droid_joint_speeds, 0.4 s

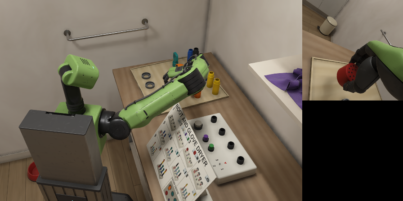R joints -24 127 88 63 66, 484 -343 165, 22 14 -97, 8 98 16, 43, tips 15 15 125, 24 73 125, 5 73 125, -10 43 56. Torso joints 540. Base. Camera -779 -447 1187, 73 13 -67, 16 -99 -2

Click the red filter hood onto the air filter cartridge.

[0.00, 0.00, 0.00, 0.00, 0.00, 0.71, 0.000, 0.000, 0.000, 0.000, 0.000, 0.000, 0.000, 0.000, 0.000, 0.000, 0.000, 0.000, 0.000, 0.000, 0.000, -0.544]
